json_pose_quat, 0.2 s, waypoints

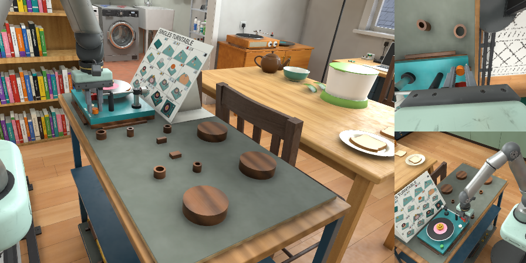R 362 284 877, 0 -1 -100, -100 0 0, 21. Base. Camera 155 -609 1249, 51 74 -44, 85 -53 8
{"arm": {"position": [0.362, 0.284, 0.877], "rotation": [0.002, 0.707, -0.707, 0.003], "gripper": 0.021}, "base": [0.000, 0.000, 0.000]}

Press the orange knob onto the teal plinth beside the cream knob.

{"arm": {"position": [0.362, 0.284, 0.872], "gripper": 0.000}}
